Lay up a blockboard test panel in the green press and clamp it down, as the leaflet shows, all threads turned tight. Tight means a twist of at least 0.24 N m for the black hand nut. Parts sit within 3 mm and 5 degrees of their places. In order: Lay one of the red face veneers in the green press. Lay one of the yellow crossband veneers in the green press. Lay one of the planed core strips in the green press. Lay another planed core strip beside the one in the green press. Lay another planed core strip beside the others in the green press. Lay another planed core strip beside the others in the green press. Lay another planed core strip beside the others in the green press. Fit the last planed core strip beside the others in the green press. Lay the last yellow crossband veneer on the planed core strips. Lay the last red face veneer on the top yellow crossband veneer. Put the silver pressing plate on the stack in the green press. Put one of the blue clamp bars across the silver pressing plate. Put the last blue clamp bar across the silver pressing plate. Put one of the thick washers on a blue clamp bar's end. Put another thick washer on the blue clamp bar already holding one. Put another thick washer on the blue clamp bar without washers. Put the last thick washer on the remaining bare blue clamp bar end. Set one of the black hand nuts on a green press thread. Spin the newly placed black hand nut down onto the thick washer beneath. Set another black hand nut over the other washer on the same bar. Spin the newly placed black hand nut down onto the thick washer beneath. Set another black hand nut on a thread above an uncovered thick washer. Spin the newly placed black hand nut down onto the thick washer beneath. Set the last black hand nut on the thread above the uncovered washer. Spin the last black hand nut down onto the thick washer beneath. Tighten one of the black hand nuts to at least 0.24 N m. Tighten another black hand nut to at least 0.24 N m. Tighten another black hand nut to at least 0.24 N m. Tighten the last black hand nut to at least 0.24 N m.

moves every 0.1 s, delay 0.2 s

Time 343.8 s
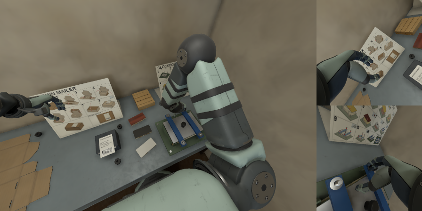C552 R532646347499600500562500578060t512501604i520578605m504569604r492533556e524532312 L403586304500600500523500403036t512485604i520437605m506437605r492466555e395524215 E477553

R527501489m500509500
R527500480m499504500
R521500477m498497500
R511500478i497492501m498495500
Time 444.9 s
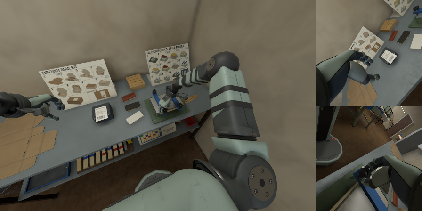C553 R511647349500600500418499443024t513522604i520559605m504557605r492534551e552548323 L403586303500600500523500403036t512485604i520437605m506437605r492466555e395523212 E477553

R501499499501539500500t503520494i498488497m501490497r500501498e526489492
R500500499500544500500t506523492i498487496m500489496
R500500499500546500500t508526491i497486496m499487495r500501499
R499500499500546500500t510527489i497485495m499486494
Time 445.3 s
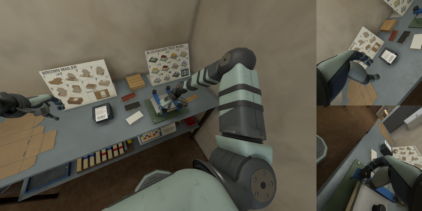C553 R511647349500600500401500488023t509522604i521558605m506557605r492534548e560544320 L403586303500600500523500403036t512485604i520437605m506437605r492466555e395523213 E477553

R499500499500546500500r500501499
R499500500500546500500t511528489m500487495
R499500500500546500500i497486496m500488495
R498500500501541500500
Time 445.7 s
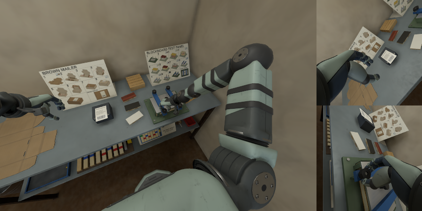C553 R511647349500600499417500555023t509521604i521557605m505556605r492536547e566540317 L403586304500600500523500403036t512485604i520437605m506437605r492466555e394523213 E477553

R498500500501531500500
R498500500500525500500
R498500501500524500500t511529488e470499502
R498500501500524500500
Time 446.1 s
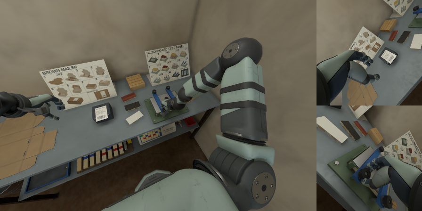C553 R511647349499600500458500591023t509521604i520557605m505556605r492536547e557536318 L403586304500600500523500403036t512485604i520437605m506437605r492466555e394523213 E477553

R498500501500523500500t513529488
R498499501501520499500
R498499501501514499500t517529488
R498499501500510500500
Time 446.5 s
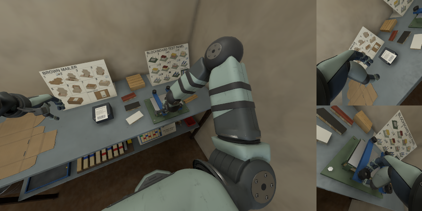C553 R511647349499600500490500600022t506521603i520557605m505556604r492536547e545536318 L403586304500600500523500403036t512485604i520437605m506437605r492466555e394523213 E477553

R498499500500509501500t520529488
R494499501500509501500t516529488i498485495m500495498
R492499501500508500500
R491499502500511500500t514527488m500499500
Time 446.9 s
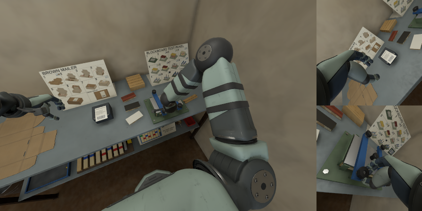C553 R512647349500600500505500600017t510523603i519557605m505549602r492536547e537536318 L403585304500600500523500403036t512485604i520437605m506437605r492466555e393523213 E477553

R491499502500518501500
R492499502501519501500
R492498502501513501500t518527488m500497499
R492498502501509501500
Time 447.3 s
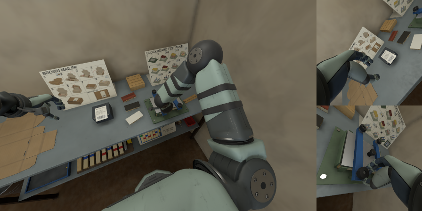C553 R512647349500600499526500597016t507524603i519556605m505550603r492536547e532537317 L403585304500600500523500403036t512485604i520437605m506437605r492466555e394523214 E477553

R492499502500508501500
R490498503500508501500t508523491i499487496m500495497
R489498504501508501500t508527489i500483495m500491497
R490498504501512502500
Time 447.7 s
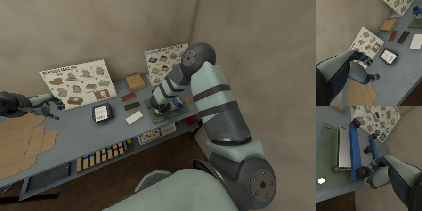C553 R513647349501600499539500592012t508526603i518555605m505547602r492536547e527539317 L403585304500600500523500403036t512485604i520437605m506437605r492466555e393523214 E477553

R490498503501517502500t511525490
R489498502500521501500t512524490i498483494m499493497
R489498502500522501500m499492497
R489498502500522502500
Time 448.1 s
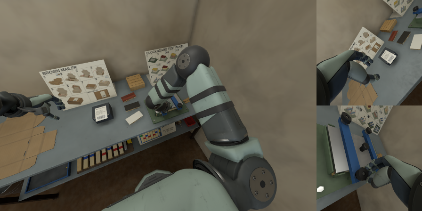C553 R513647349501600500558500581003t502533600i521552605m506544602r492536547e524540316 L403585304500600500523500403036t512485604i520437605m506437605r492466555e393523214 E477553

R489498502500522502500
R488498502500522502500
R488499502500522502500
R488499502500522501500t515516494i495485495m499488494e486509497
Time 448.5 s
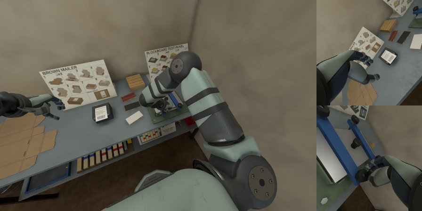C553 R513647349501600500583500556000t500539599i522549604m506545603r492536547e520544317 L403585304500600500523500403036t512485604i520437605m506437605r492466555e393523214 E477553

R489499501500522501500e484509496
R489499500500517502500e488506496
Ri498485494m500485493
hold
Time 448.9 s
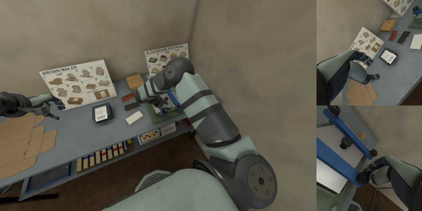C553 R513647349501600500596499529000t500546596i519547605m505547604r492536547e516548316 L403586304500600500523500403036t512485604i520437605m506437605r492466555e393523214 E477553

hold
Rt515511496i495486494m501484492
R498499499500500500500
hold
